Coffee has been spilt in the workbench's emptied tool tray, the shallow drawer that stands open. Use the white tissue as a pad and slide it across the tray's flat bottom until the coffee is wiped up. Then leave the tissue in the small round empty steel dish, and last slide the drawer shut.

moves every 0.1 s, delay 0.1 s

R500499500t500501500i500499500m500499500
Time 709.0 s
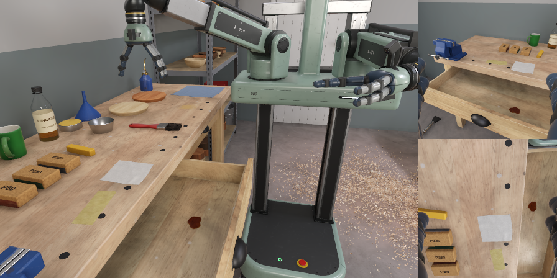C523 R447537478500600500597500475126t500425646i512574647m488574647e468485489 L571535398402511483483505598126t500575645i512426647m488426647e633527433

R500501498500503500500t500512500i500488500m500488500
R500503496500507500500
R500506491500514500500t500511499i500489499m500489499 L501499500
R499509488500521500500t500507499i500490499m500490499
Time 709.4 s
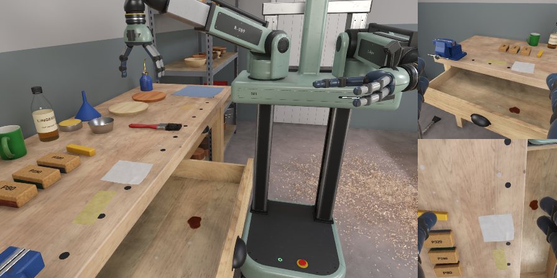C523 R447538477500600500596500471109t500436646i512563647m488563647e468485489 L570535398402511483483505598126t500575645i512426647m488426647e633527433

R498513484500530500500t500506500i500489500m500489500
R498516480500538500500t500506500i500488500m500488500
R497518477500545500500t500506500i500488500m500488500
R497520475500550500500t500507500i500488500m500488500
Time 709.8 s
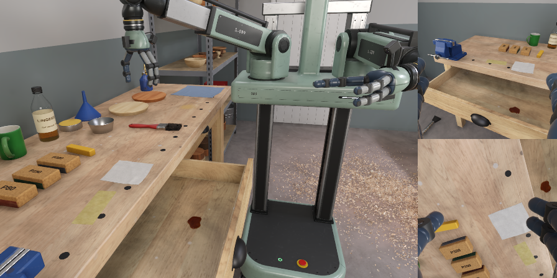C523 R446543472500600500579500439089t500443646i512550647m488550647e467488484 L571535398402511483483505598126t500575645i512426647m488426647e633527433

R497521474500553500500t500508500i500490500m500490500
R497522473500554500500t500509500i500495500m500495500
R497522473500554501500t500509500i500496500m500496500
R497523473500554501500t500509500
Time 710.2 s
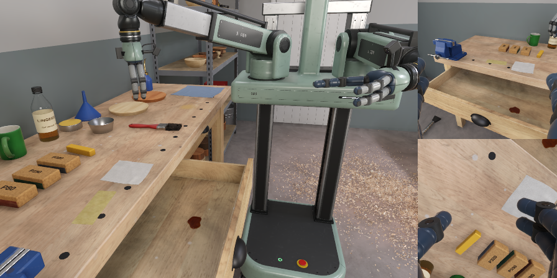C523 R445550463501600501530500404070t500453646i512540647m488540647e465494477 L571535398402511483483505598126t500575645i512426647m488426647e633527433

R497522474500555501500t500501500i500496500m500496500
R497522473499555500500t500511499i500489499m500489499
R497522473499555500500t500505500i500496500m500496500
R497523474499555500500t500515498i500492499m500492499
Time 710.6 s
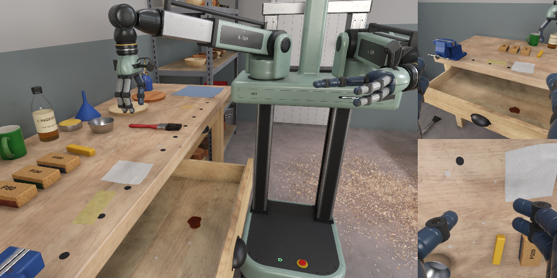C523 R444558454500600501467501406055t500461645i512533646m488533646e464500469 L571535398402511483483505598126t500575645i512426647m488426647e633527433

R497523474500555500500t500498500i500506500m500506500
R497524475500555500500
R498525476500555500500
R498526477500555501500
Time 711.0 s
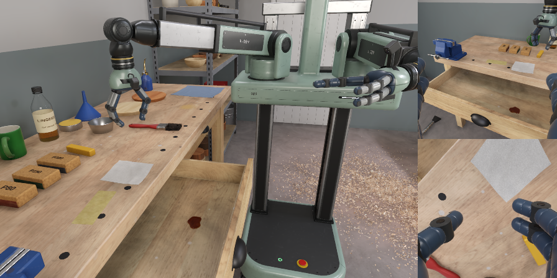C523 R442567445501600501417501445056t500463645i512536646m488536646e462507461 L571535398402511483483505598126t500575645i512426647m488426647e633527433

R498527479500555501500
R498527480500554501500
R498527482500553500500
R498526483499552500500
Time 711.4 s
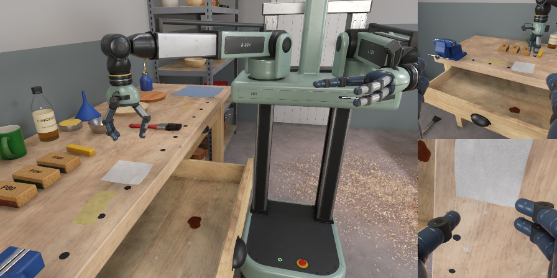C523 R442576438500600501400500505059t500461645i512538646m488538646e461515454 L571535398402511483483505598126t500575645i512426647m488426647e633527433

R498524486499548500500
R499523487500544500500
R499521489500538500500
R499520491500532501500
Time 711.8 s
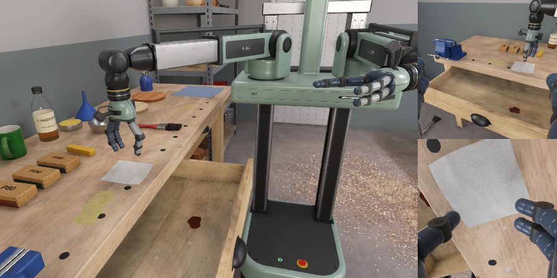C523 R441585433501600500418501557059t500461645i512538646m488538646e459522450 L571535398402511483483505598126t500575645i512426647m488426647e633527433

R500517493500525501500
R500514494500518500500
R500511495500512500500
R500508496500507500500
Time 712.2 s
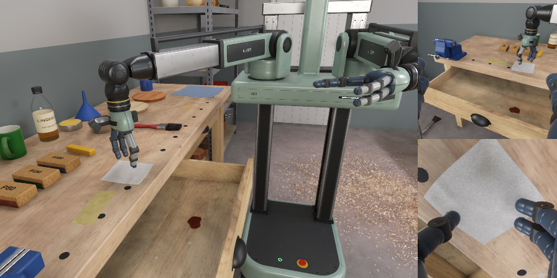C523 R441591431501600500438500578059t500461645i512538646m488538646e459528447 L571535398402511483483505598126t500575645i512426647m488426647e633527433

R500505498
hold
hold
hold
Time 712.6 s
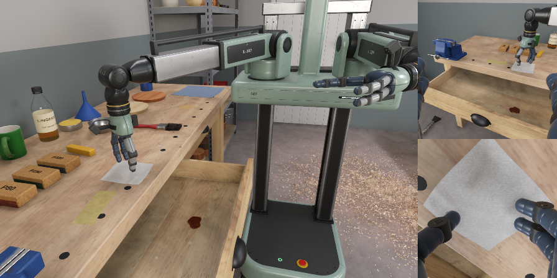C523 R440593430500600500441500581059t500461645i512538646m488538646e459530446 L571535398402511483483505598126t500575645i512426647m488426647e633527433

hold
hold
hold
hold
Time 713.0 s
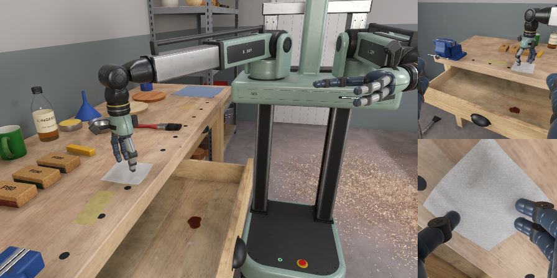C523 R440593430500600500441500581059t500461645i512538646m488538646e459530446 L571535398402511483483505598126t500575645i512426647m488426647e633527433

hold
R501501500
R501503500
R500504500
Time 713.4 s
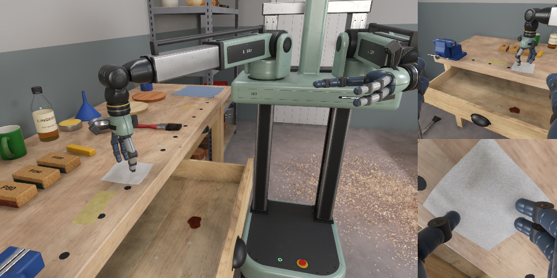C523 R441593430500600500441500581059t500461645i512538646m488538646e459530446 L571535398402511483483505598126t500575645i512426647m488426647e633527433

R500505500
R500505500
R500505500
R501505500
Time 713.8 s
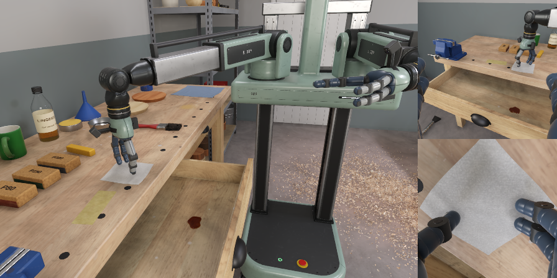C523 R440595430500600500441500581059t500461645i512538646m488538646e459532446 L571535398402511483483505598126t500575645i512426647m488426647e633527433

R501505500
R501505500
R500505500
hold
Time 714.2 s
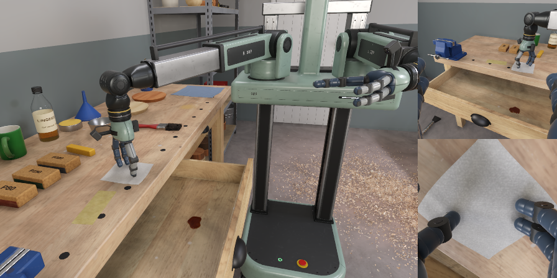C523 R441597430500600500441500581059t500461645i512538646m488538646e459533446 L571535398402511483483505598126t500575645i512426647m488426647e633527433

hold
hold
R500501500i500500501m500500501
hold
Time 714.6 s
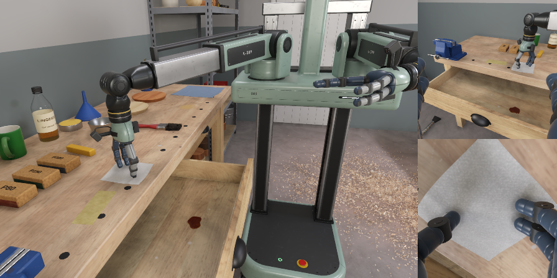C523 R441597430500600501441500581059t500461645i512538646m488538646e459534446 L571535398402511483483505598126t500575645i512426647m488426647e633527433

R500502500
hold
hold
Rm500501500
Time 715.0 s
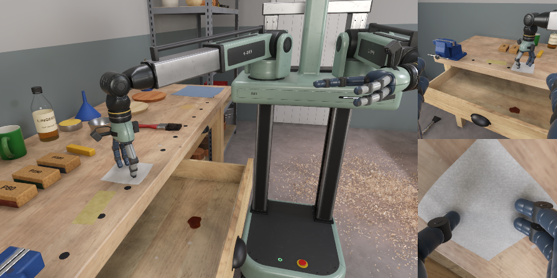C523 R440597430500600501441499581059t500461645i512537647m488537647e459534446 L571535398402511483483505598126t500575645i512426647m488426647e633527433

Ri500501500
hold
hold
Rt500505500i500496500m500495500
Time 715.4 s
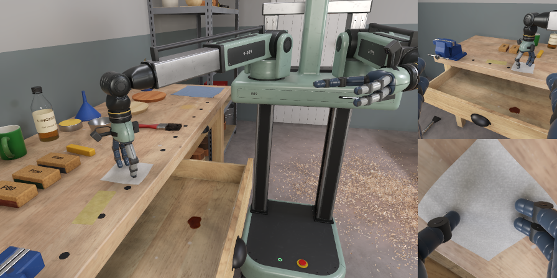C523 R441597430500600501441499581059t500461645i512537646m488537646e459534446 L571535398402511483483505598126t500575645i512426647m488426647e633527433

Ri500495500
hold
Rt500505500i500495500m500495500
Rt500505500i500495500m500495500
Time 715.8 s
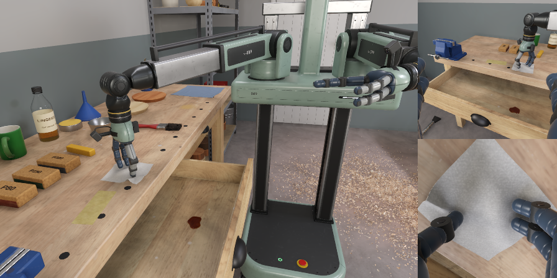C523 R440597430500600501441500581052t500465645i512534646m488534646e459534446 L571535398402511483483505598126t500575645i512426647m488426647e633527433

hold
Rt500505500i500496500m500495500
Rt500505500i500496500m500495500
Rt500505500i500496500
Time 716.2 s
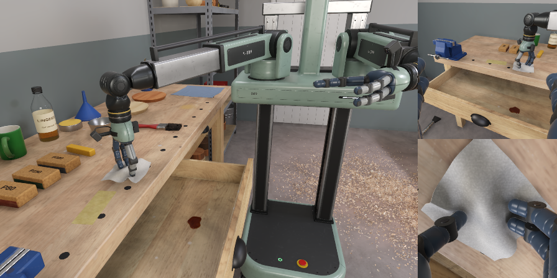C523 R440597430500600500441500581043t500470645i512530646m488529646e459534446 L571535398402511483483505598126t500575645i512426647m488426647e633527433

Rt500505500i500496500m500496500
Rt500505500i500496500m500496500
Rt500505500i500496500m500496500
Rt500504500i500496500m500496500
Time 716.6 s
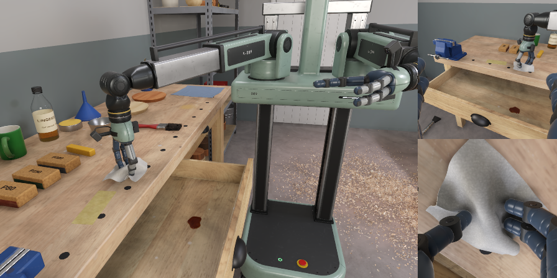C523 R440597430500600500441500581033t500475645i512526646m488525646e459534446 L571535398402511483483505598126t500575645i512426647m488426647e633527433

Rt500504500i500502500m500496500
Rt500504500m500496500
Rt500504501m500496501
Rt500504501i500502501m500502501
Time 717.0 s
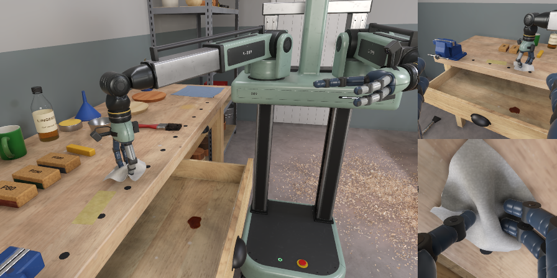C523 R441597430500600500441500581026t500480645i512526646m488521646e459534446 L571535398402511483483505598126t500575645i512426647m488426647e633527433

Rt500504500
R500502500t500505500m500503500
Rt500505500
Rt500505500
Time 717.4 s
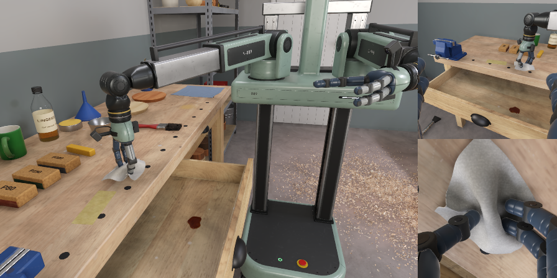C523 R441597430500600500441500581023t500484645i512527646m488521646e459534446 L571535398402511483483505598126t500575645i512426647m488426647e633527433

Rt500505500
Rt500505500
Rt500504500
Rt500504500
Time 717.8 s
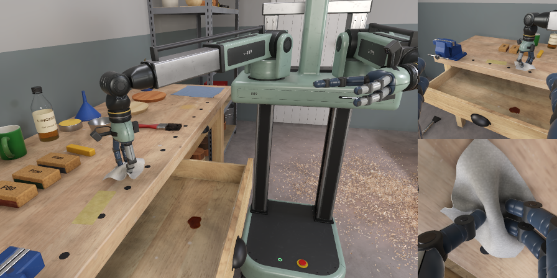C523 R441597430500600500441500581017t500490645i512527646m488522646e459534446 L571535398402511483483505598126t500575645i512426647m488426647e633527433

Rt500504500
Rt500504500
Rt500504500
Rt500504500
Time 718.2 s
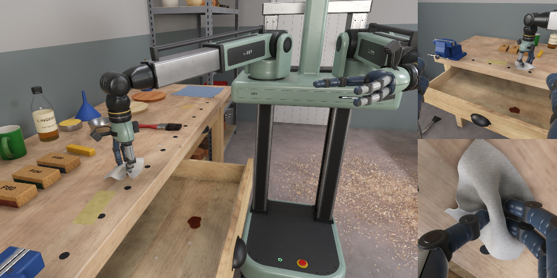C523 R441597430500600500441500581012t500495645i512527646m488522646e459534446 L571535398402511483483505598126t500575645i512426647m488426647e633527433

Rt500505498i500495499m500495499
Rt500514492i500486497m500486496
Rt500522485i500478493m500479492
Rt500520485i500480493m500480492
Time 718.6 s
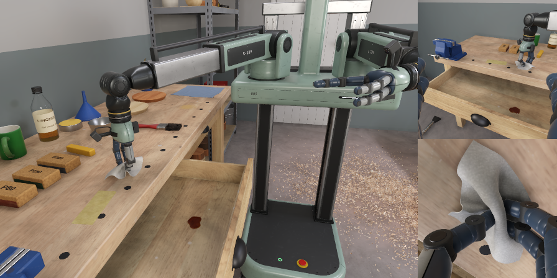C523 R440598430500600501441500581000t500504641i512519645m488516645e459534446 L571535398402511483483505598126t500575645i512426647m488426647e633527433

R501501500t500517488m500482493
Ri500486495
hold
hold
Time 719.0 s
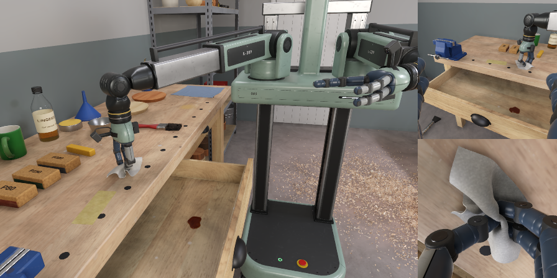C523 R440598430500600501441500581000t500505640i512515644m488515644e459534446 L571535398402511483483505598126t500575645i512426647m488426647e633527433

hold
hold
hold
hold
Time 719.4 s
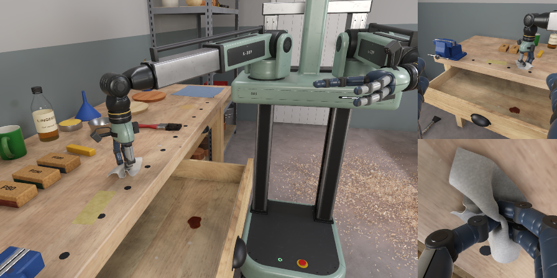C523 R441598430500600501441500581000t500505640i512515644m488515644e459534446 L571535398402511483483505598126t500575645i512426647m488426647e633527433

hold
hold
hold
hold
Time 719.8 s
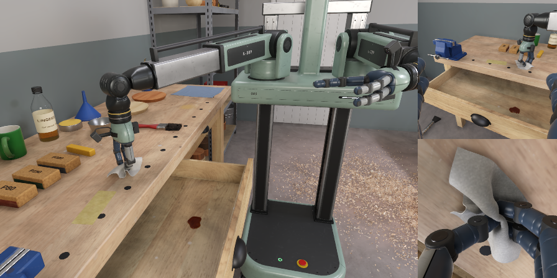C523 R441598430500600501441500581000t500505640i512515644m488515644e459534446 L571535398402511483483505598126t500575645i512426647m488426647e633527433

hold
hold
hold
R500491500
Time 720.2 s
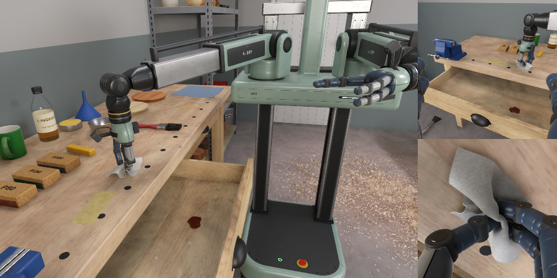C523 R441598430500600501441500581000t500505640i512515644m488515644e459534446 L571535398402511483483505598126t500575645i512426647m488426647e633527433

R501481500
R503466499
R509456498500499500500
R525456495500495500500
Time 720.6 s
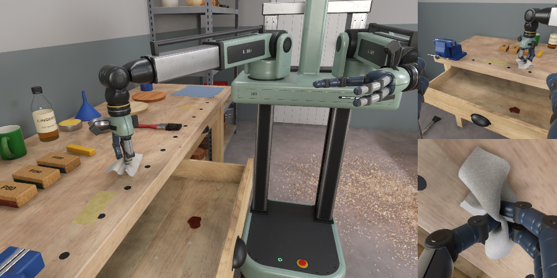C523 R441591430500600500441500581000t500505641i512515644m488515645e459530446 L571535398402511483483505598126t500575645i512426647m488426647e633527433

R541462492500492500500t500517489
R556475490500489500500
R564487488500487500500m500482493
R567495488500487500500t500517488i500486495
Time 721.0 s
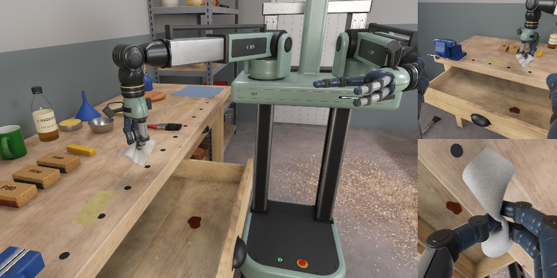C523 R455580427500600500434500575000t500506641i512515644m488515645e470519445 L571535398402511483483505598126t500575645i512426647m488426647e633527433

R568500487500486500500t500518488
R566509488500487500500i500485494
R561520489500488499500m500481492
R549536491500490499500
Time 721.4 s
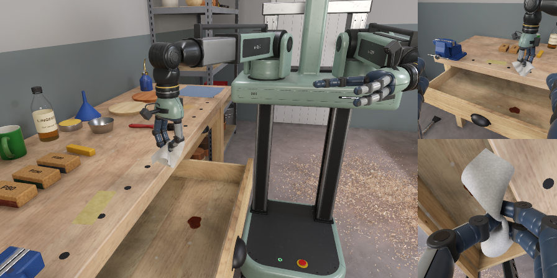C523 R477581423499600500423499563000t500506641i512516644m488515645e490519443 L571535398402511483483505598126t500575645i512426647m488426647e633527433

R535549493499492499500
R520560496
R509565499
R502568500
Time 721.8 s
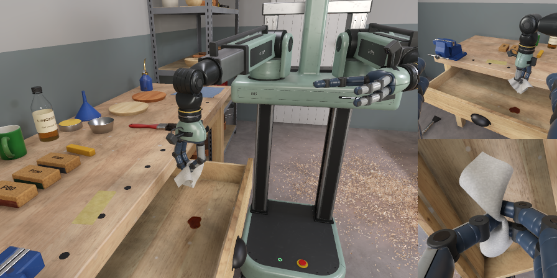C523 R489598421500600500418500557000t500506641i512516644m488515645e501531442 L571535398402511483483505598126t500575645i512426647m488426647e633527433

R500567500
R499564501
R499558501
R499550501
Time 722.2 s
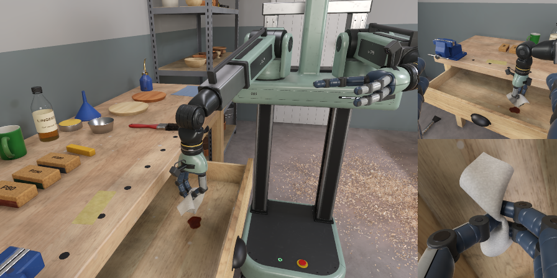C523 R489620421501600500417501556000t500506641i512516644m488515645e501550441 L571535398402511483483505598126t500575645i512426647m488426647e633527433

R500541500
R500531500
R500522500
R500513501
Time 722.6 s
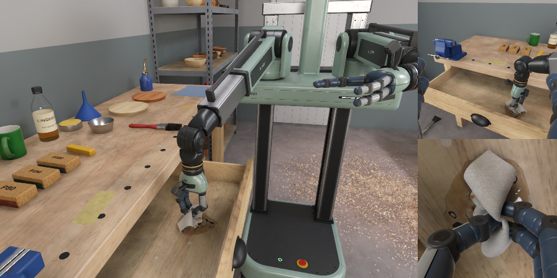C523 R489634421500600500417501556000t500506641i512516644m488515645e501563441 L571535398402511483483505598126t500575645i512426647m488426647e633527433

R500505500
hold
hold
hold
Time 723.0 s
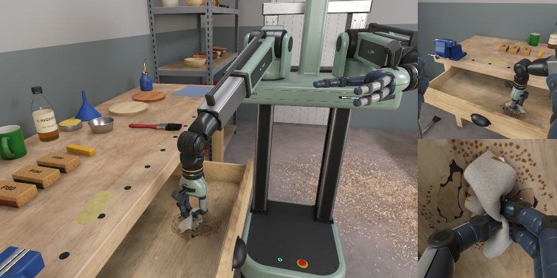C523 R489637421500600499417501556000t500506641i512516644m488515645e501566441 L571535398402511483483505598126t500575645i512426647m488426647e633527433

hold
hold
hold
hold
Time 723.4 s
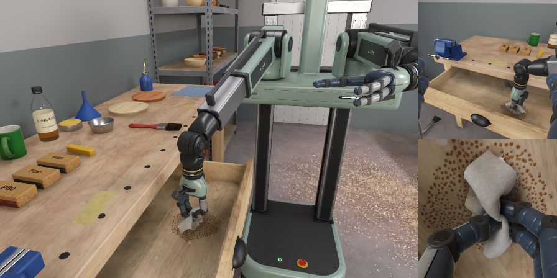C523 R489637421500600499417501556000t500506641i512516644m488515645e501566441 L571535398402511483483505598126t500575645i512426647m488426647e633527433

hold
hold
hold
hold
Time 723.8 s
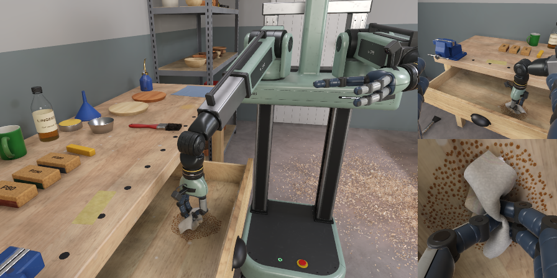C523 R489637421500600499417501556000t500506641i512516644m488515645e501566441 L571535398402511483483505598126t500575645i512426647m488426647e633527433

hold
hold
hold
hold
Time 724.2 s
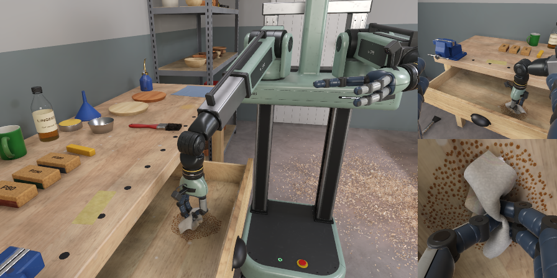C523 R489637421500600499417501556000t500506641i512516644m488515645e501566441 L571535398402511483483505598126t500575645i512426647m488426647e633527433

hold
R499500499
R497501493
R492503485501500501500
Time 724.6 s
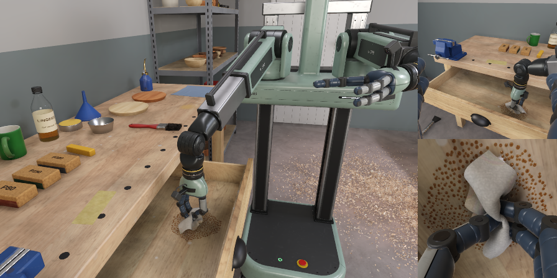C523 R489637421500600499417501556000t500506641i512516644m488515645e501566441 L571535398402511483483505598126t500575645i512426647m488426647e633527433

R486504476501500503500
R479505471502500507500
R473505471502500511500
R468505475503500515500
